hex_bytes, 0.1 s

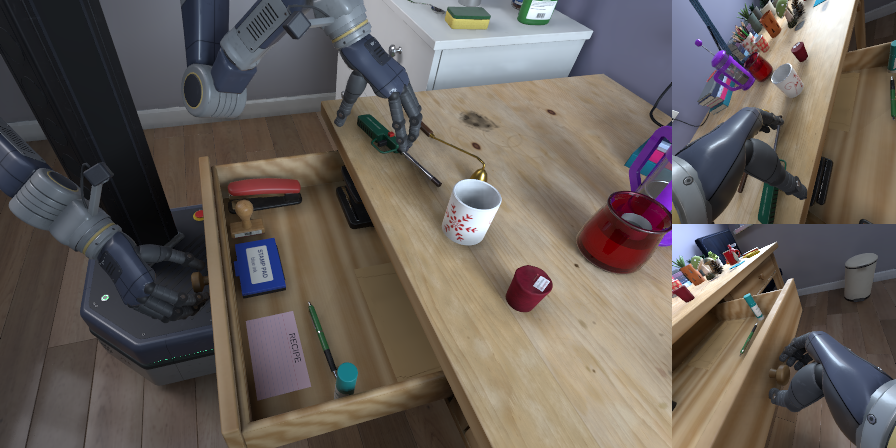R -188 523 370, 77 57 28, 27 9 -96, 45, tips 15 16 124, 21 76 125, 4 76 125, -12 76 122, -28 78 109. L 77 360 558, 0 100 0, -87 0 49, 96, tips 15 12 123, 21 -106 124, 4 -106 125, -13 -107 122, -28 -104 102. Camera 572, 4 72 69, 100 -5 0

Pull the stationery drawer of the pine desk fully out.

7E28057C08008008006528007CD8038008288008008297FE8008378007FF82F801800800800800800800000800800800800800800800800800800800800800800800
